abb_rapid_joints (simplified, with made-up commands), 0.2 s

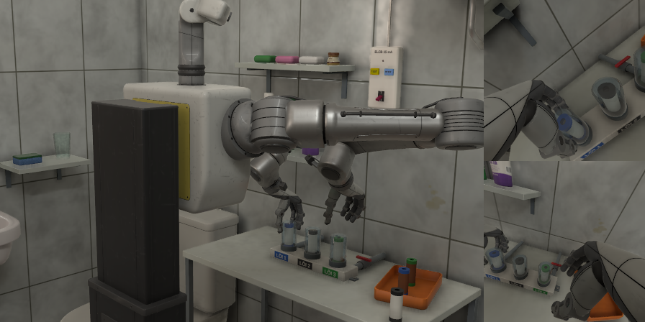R joints 71 71 -82 143 -147 66 -64, 452 -146 997, 7 37 -93, 99 -11 3, 57, tips 13 14 134, 25 87 135, 6 87 135, -11 88 131. L joints 80 48 -99 112 -142 63 -80, 555 115 885, -1 -1 -100, -100 5 1, 56, tips 13 -15 134, 25 -87 136, 7 -87 136, -11 -87 131. Torso joints 789. Base. Camera -857 -1099 1458, 69 70 -19, 71 -70 1
T_ROB_R: MoveAbsJ [70.6,71.1,-81.9,143.2,-147.4,65.9,-63.7], v10, fine, tool0;
T_ROB_R: g_MoveTo 57.5;
T_ROB_R: Set_thumb [12.6,13.7,133.5];
T_ROB_R: Set_index [24.8,87.5,135.2];
T_ROB_R: Set_middle [6.2,87.4,135.1];
T_ROB_R: Set_ring [-11.1,87.9,131.0];
T_ROB_L: MoveAbsJ [80.3,47.6,-99.0,112.3,-142.1,62.8,-80.4], v10, fine, tool0;
T_ROB_L: g_MoveTo 56.1;
T_ROB_L: Set_thumb [12.7,-14.5,134.1];
T_ROB_L: Set_index [24.5,-86.8,135.7];
T_ROB_L: Set_middle [6.7,-86.9,135.5];
T_ROB_L: Set_ring [-11.1,-87.4,131.1];
Set_torso [789.3];
Set_base [0.0,0.0,0.0];

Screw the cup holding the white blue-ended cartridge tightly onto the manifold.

T_ROB_R: MoveAbsJ [70.8,71.1,-81.8,143.3,-147.2,66.0,-63.7], v10, fine, tool0;
T_ROB_R: Set_thumb [12.7,14.6,133.6];
T_ROB_R: Set_index [24.7,86.9,135.4];
T_ROB_R: Set_middle [6.2,87.2,135.0];
T_ROB_R: Set_ring [-11.1,87.9,131.1];
T_ROB_L: MoveAbsJ [77.5,41.1,-93.7,108.8,-137.5,83.1,-62.2], v150, fine, tool0;
T_ROB_L: Set_thumb [12.5,-14.8,134.1];
T_ROB_L: Set_index [24.5,-86.7,135.7];
T_ROB_L: Set_middle [6.7,-87.4,135.5];
T_ROB_L: Set_ring [-11.1,-87.6,131.1];
